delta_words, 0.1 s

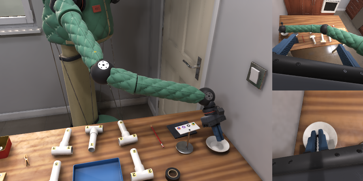R 393 726 767, 31 79 -53, -86 0 -51, 7. L 15 90 1320, -13 50 -86, -99 1 16, 110. Camera 1590, 0 51 86, 100 0 0

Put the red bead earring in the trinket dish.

R down 26 tipaway 0 L right 0 tipaway 0
